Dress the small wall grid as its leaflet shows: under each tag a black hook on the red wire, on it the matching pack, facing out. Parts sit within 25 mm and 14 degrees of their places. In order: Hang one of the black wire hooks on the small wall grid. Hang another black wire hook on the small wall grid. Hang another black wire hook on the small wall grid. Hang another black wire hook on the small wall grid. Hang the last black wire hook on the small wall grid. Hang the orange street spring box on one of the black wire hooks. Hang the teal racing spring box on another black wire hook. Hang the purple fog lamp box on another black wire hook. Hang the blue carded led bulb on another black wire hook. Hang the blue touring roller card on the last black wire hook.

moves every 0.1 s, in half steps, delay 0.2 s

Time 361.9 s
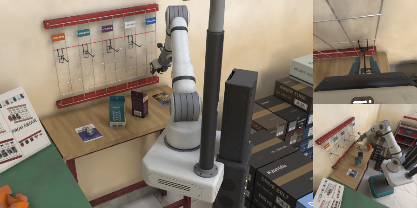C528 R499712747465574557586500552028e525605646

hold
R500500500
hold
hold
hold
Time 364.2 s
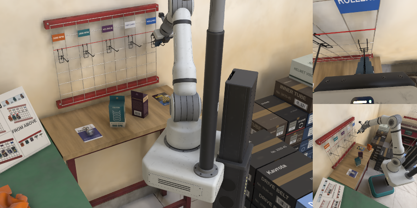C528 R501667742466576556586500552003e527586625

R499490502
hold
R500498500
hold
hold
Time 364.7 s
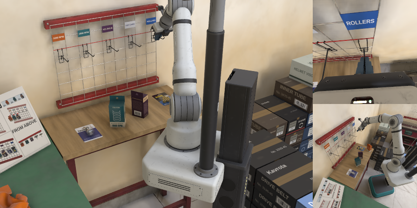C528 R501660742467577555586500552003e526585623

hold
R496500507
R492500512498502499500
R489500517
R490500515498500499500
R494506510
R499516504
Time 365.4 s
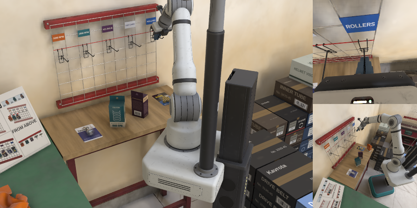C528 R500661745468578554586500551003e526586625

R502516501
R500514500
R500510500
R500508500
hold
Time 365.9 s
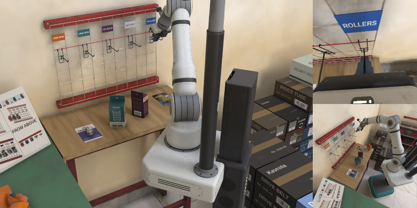C528 R499664746468578554586500551003e525588627

hold
hold
R500500500500500500521
hold
hold
hold
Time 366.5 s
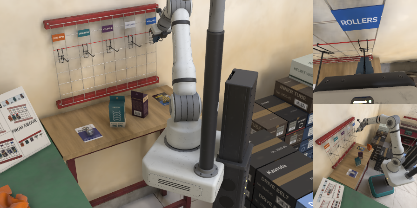C528 R499665746468578554586500551003e525588627

hold
hold
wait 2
R505480491
R510464482
R516466472
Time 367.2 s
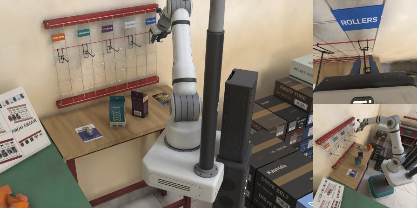C528 R499665746468578554586500551024e525588627

R520486464500498500540
R527516452500494500540
R537546435499490502540
R552570424497480500540
R562582421496468499540
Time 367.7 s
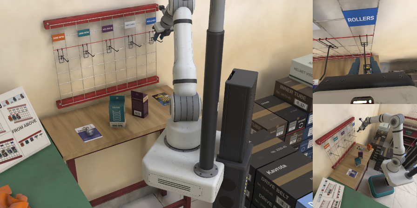C528 R504661738467578554585499553034e527583620

R569590425497452500540
R573592430499438502539
R576594433500432503500
R576594433502430501500
R573588436503432503500
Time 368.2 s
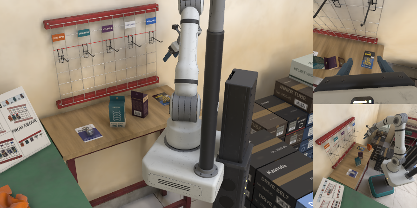C528 R520682718451579538562501579079e538584621

R569580441502438504500
R556566450500450503500
R542550463499462502500
R525530477500476500500
R513516488500486500500
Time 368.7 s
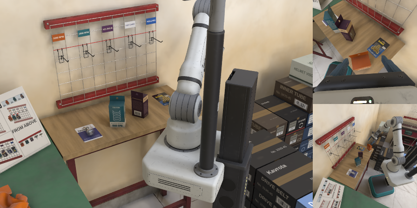C528 R539705703436577506510500600100e553597634

R505506494
hold
R500502500
hold
hold
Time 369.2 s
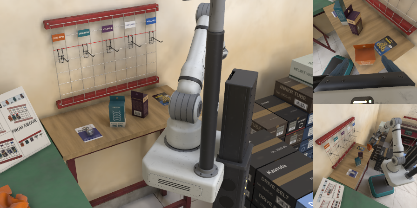C528 R543709699436576498497500600100e556601637

hold
R494514500
R486530501
R476548500500498500500
R472558499
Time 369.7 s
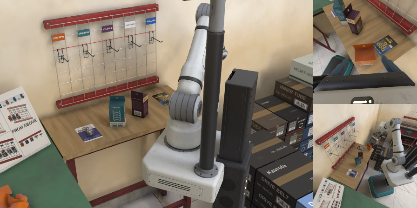C528 R542711699436577498497500600100e556601638

R474554499
R482538500
R490520499
hold
hold
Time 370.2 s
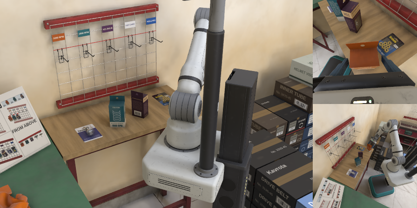C528 R536724699436576498496500600100e555607644

R502498501500500500465
hold
R500500500
hold
hold
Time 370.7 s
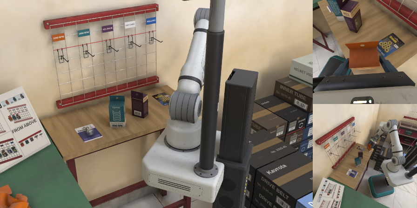C528 R536724699436577498496500600084e555608644

hold
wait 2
R500480500
R496458499
R484442494500504500500
R464436487500508500500
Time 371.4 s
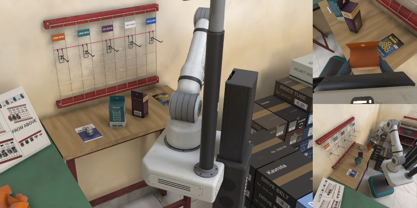C528 R536721699436577498496500600074e555607644

R437432481500514500500
R416428473500518500500
R402424466500520500500
R398422465498522499500
R397422467498524499500
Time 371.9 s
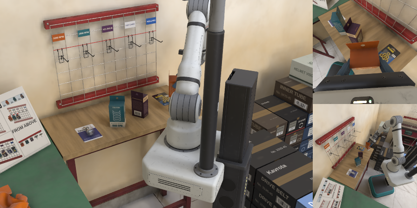C528 R521704694436577505508500600074e546593632

R397422467500524500500
R395424466502524501500
R395428466502524501500
R391434465502524504500
R386440463502524504500
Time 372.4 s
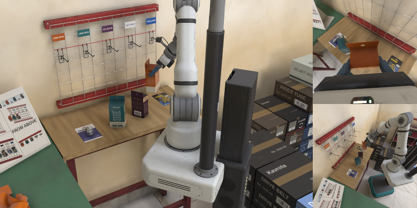C528 R493684685440577519530499595074e530577607

R385448462503526505500
R382456462506526508500
R378466461508526512500
R379474463508526512500
R397486467506524508500
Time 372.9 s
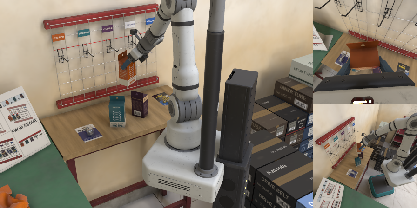C528 R462670674442573536552498586074e524572586

R414492474503520505500
R423496479502518504500
R414500474502522501500
R398506465497526497500
R385508459492528494500
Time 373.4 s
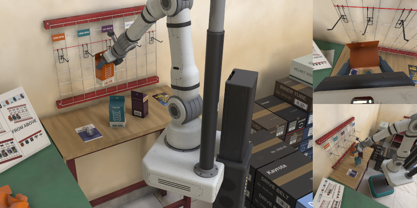C528 R437667666447568551569499573074e519571582

R385512457488526492500
R399510461488522495500
R422506468490516497500
R450502478494510498500
R471502488497506500500
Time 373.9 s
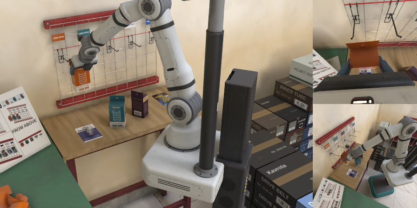C528 R409670656464575556583500555074e501576586

R485500495
R496498499500502500500
hold
hold
hold
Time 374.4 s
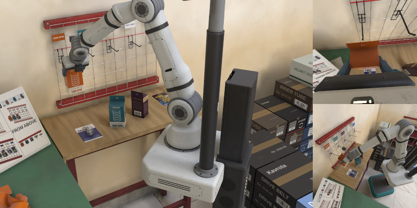C528 R403671653467576555586500551074e495578587

R496500507
R491500513498502499500
R489502517
R490500518
R492506519
R490510521
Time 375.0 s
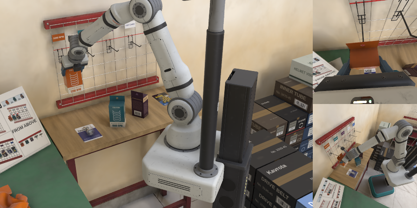C528 R402671656468577555586500551074e493579589

R489512519
R489512519504500501500
R485508527510500506500
R481506534519500511500
R479504540524500512500
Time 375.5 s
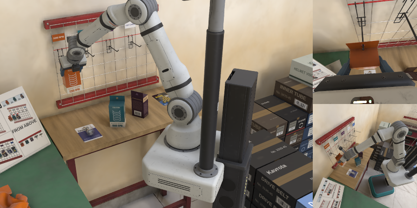C528 R399674661468576556586499550074e489581592

R477504539525500514500
R481504531521500513500
R486504522513500509500
R493502515507500504500
R495500509
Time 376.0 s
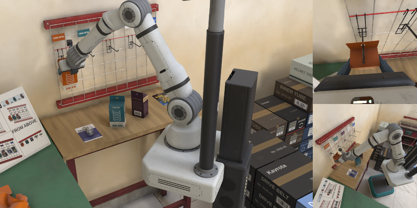C528 R393676670460561569586499550074e483585595

hold
hold
hold
R500502500500498500525
hold
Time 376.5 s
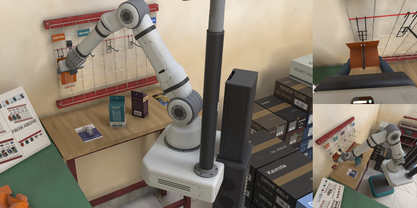C528 R392676673459558571586499550074e481586597

R500502500500500500500
hold
hold
hold
hold
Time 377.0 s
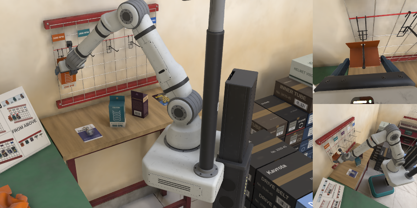C528 R392676673459558571586499551098e481587597

hold
R509488487
R518474470
R526460454
R534460448500502500503
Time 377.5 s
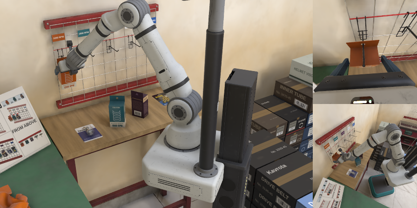C528 R393675671459558571586499551099e482586596

R539476454497504500500
R546500468496508499500
R558530481493514496500
R574554487491520495500
R590574487488526495500
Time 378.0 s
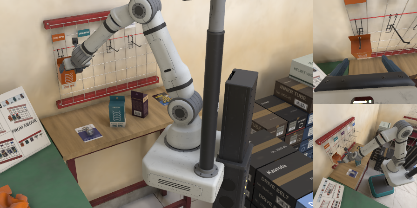C528 R403670660462559571588500547102e492579588

R601582486487530494500
R605586488485530495500
R607586486485530495500
R604586486485530495500
R597580485487530497500
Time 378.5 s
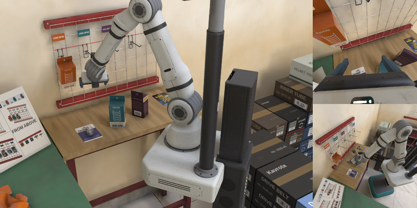C528 R428690657482568571597501524102e493579589

R581566488489524498500
R562550490490518499500
R541532493493512499500
R522518495496508499500
R510508498
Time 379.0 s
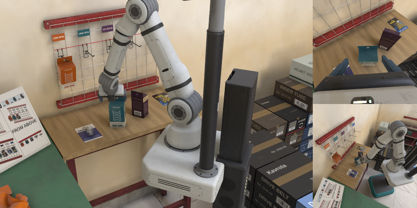C528 R450708654497576565600501503102e489582594

hold
hold
R500500500
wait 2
R499514507
R498530514500502500500
R496548523500504500500
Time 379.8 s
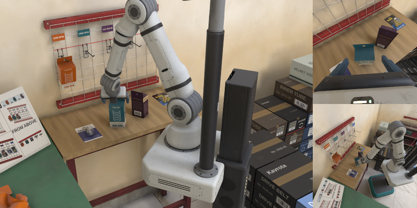C528 R452710654499577564600500501102e489582595

R498558527500506500500
R499552526
R499538517500502500500
R501518508
hold
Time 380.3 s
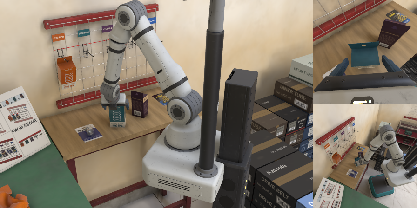C528 R451722660502577564600500497102e479590603

R500500500
R500500500500500500463
hold
hold
hold
hold
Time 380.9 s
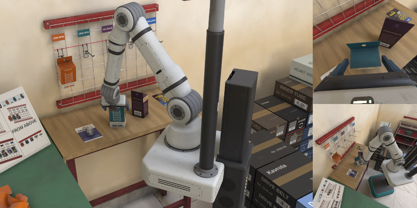C528 R451724661502577564600500497100e477592605

hold
hold
hold
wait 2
R500482500
R497460500
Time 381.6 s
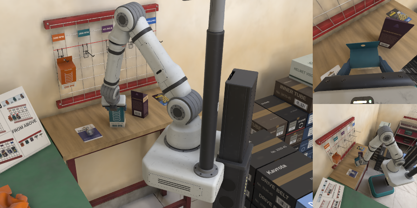C528 R451724661502577564600500497074e477592605

R492436503498494499500
R484422507498486499500
R470408517497476497500
R459398520494466498500
R454396523496462499500
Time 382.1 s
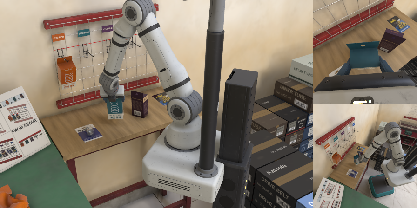C528 R448710662498577563600499504074e486585600

R455398522499460502500
R455402522500462503500
R459406520503464503500
R466420518505470504500
R474438515505478504500
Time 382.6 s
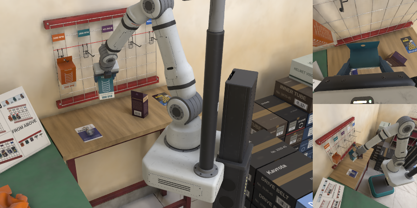C528 R436683667478579557593500537074e503576591

R482460508504486501500
R490476505504490501500
R496490502
hold
hold
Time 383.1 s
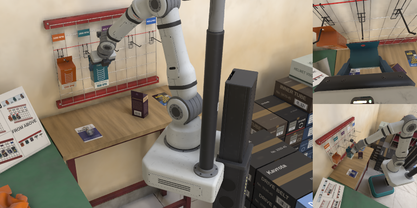C528 R431671670467576555586500551074e509574588

R500498500
hold
hold
hold
R495500506
R491500513
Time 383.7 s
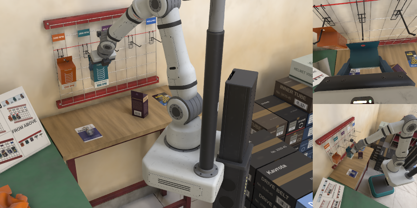C528 R431671670467576555586500551074e509574588

R489500519
R490500518
R490506518
R489510519500500500500
R489512519
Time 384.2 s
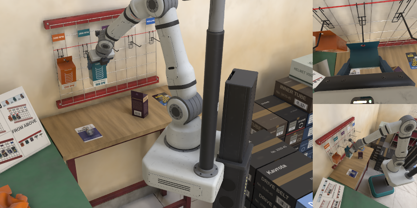C528 R429671674467577555586500551074e507575590

R489512519503500500500
R489508522507502504500
R489504522510500506500
R489500519512500508500
R490500518512500508500
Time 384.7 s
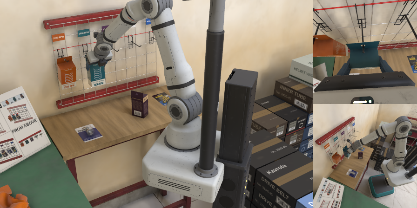C528 R425674679466574558586499551074e502577595

R490502518512500508500
R489504519512500508500
R489502522513500506500
R487500521515500507500
R487500518512500508500
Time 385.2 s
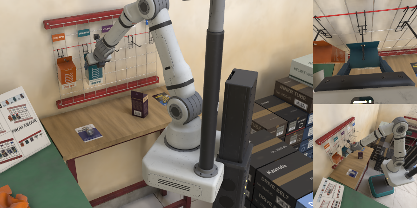C528 R422675685462565565586500551074e499579598

R490502515508500506500
R492500512505500504500
R495502509
hold
hold
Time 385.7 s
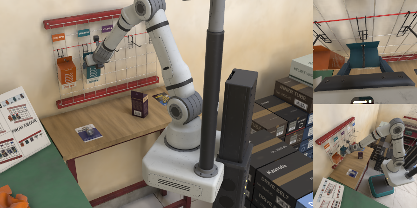C528 R420676689458558570586500551074e496581601

hold
R500502500500500500525
hold
hold
R500500500
hold
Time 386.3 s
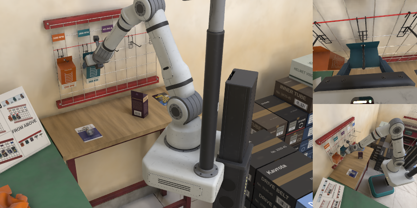C528 R419676689458557570586500551077e496581602

hold
hold
hold
R509488487
R518474470
R527460452
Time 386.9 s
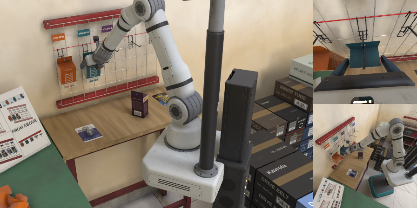C528 R419676689458558570586500551099e496581602

R534456445500502500500
R534468458500510500500
R532486475497522500500
R533506492496540499500
R541516498493556499500
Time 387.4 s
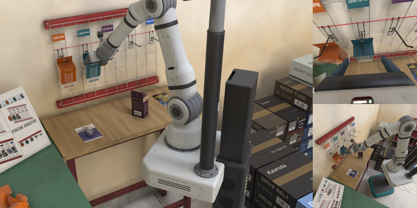C528 R428667678462557572589500546099e505575591

R551524499489570498500
R557528498486578498500
R558532494483582499500
R557532491483584501500
R556530490483584504500
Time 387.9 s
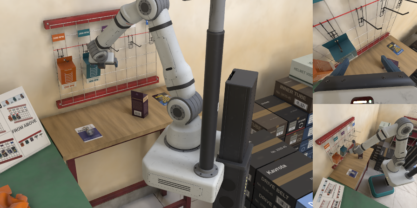C528 R440672677506565576599502490099e499577591

R554530489485584508500
R553530487487584510500
R551528486489584509500
R549528486491584511500
R546530486494584513500
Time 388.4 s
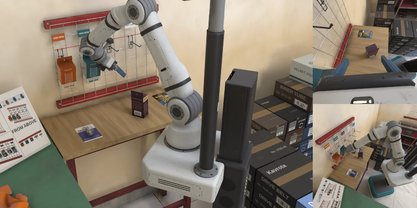C528 R455681674549577542565501424099e489584601

R546528486495582515500
R544528485498582514500
R540528487501582514500
R537528487501582514500
R533528492504582514500
